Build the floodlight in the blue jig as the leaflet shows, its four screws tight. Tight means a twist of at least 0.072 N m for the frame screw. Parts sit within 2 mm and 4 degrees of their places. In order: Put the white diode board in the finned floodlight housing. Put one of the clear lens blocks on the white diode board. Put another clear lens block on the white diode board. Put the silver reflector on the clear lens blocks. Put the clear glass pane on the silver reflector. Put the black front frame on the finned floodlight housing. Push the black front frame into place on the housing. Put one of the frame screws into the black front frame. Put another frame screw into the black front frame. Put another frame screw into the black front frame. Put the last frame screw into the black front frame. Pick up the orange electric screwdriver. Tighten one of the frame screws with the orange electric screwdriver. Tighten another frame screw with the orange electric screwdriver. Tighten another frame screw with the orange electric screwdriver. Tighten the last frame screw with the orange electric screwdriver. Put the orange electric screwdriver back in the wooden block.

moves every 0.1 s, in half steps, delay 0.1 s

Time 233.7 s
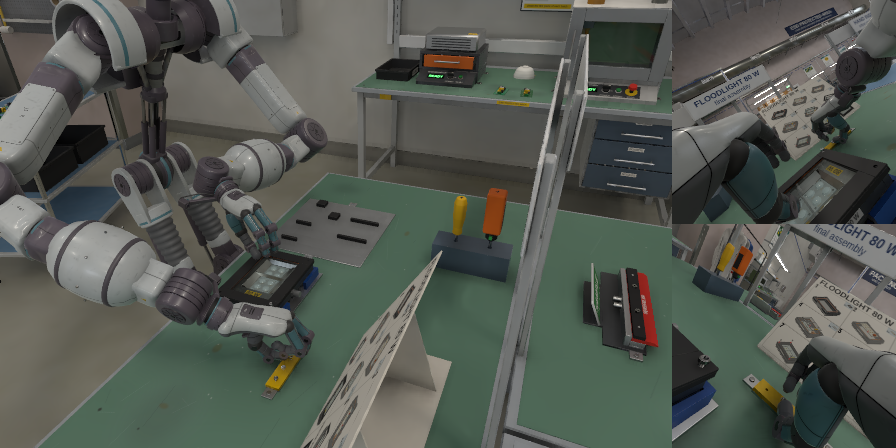C531 R468686426535594495593465487004t524541633i526576635m509554593e324604459 L448662490540583460442556559052t521478653i533406655m509406654e468645628

hold
Rt500500501
Rt500503500i500497500
Rt500504500i501495500
Rt500504500
Ri501495500
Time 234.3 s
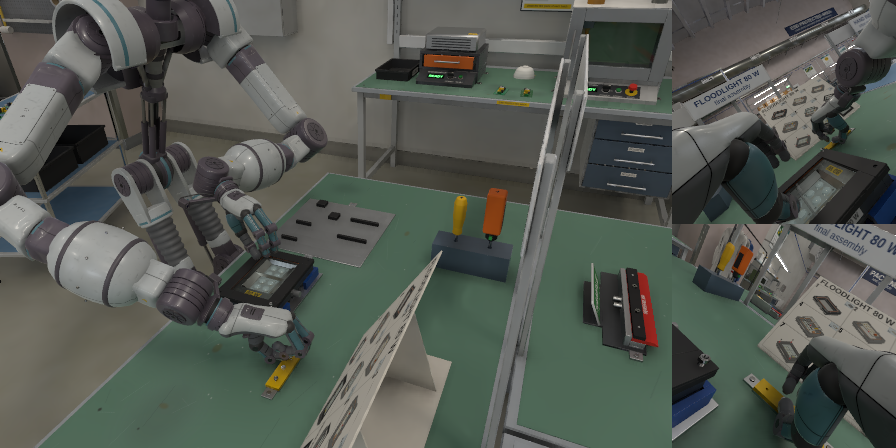C531 R469686426535594495593465487000t524544633i527572635m509554593e324604459 L448662490540583460442556559052t521478653i533406655m509406654e468645628

Rt500503500i500495500
Ri500495500
Rt500499500i500499500
Rt500500499i500499499m500500499
Rt501502499i501497498m500500496
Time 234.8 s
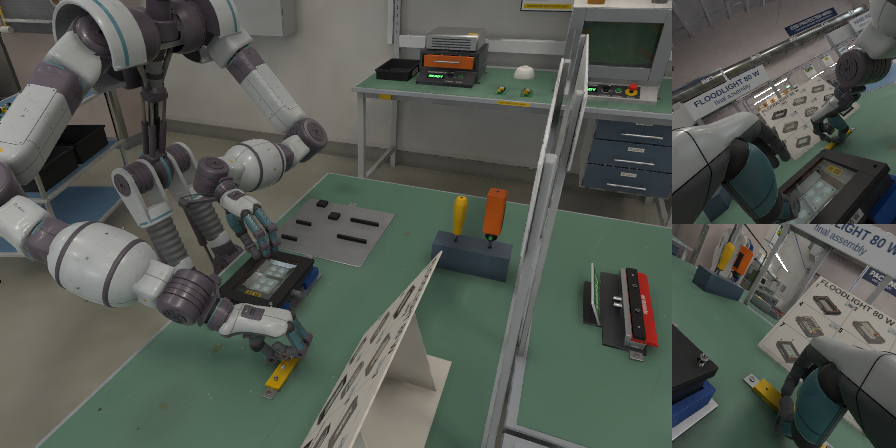C531 R469686426535594495593465487000t524546633i527568636m509554593e324604459 L448662490540583460442556558052t521478653i533406655m509406654e468645628

Ri501497498
Rt501504499i501496498m500500496
Rt500504499m500500496
Rm500500496
Rm500500496
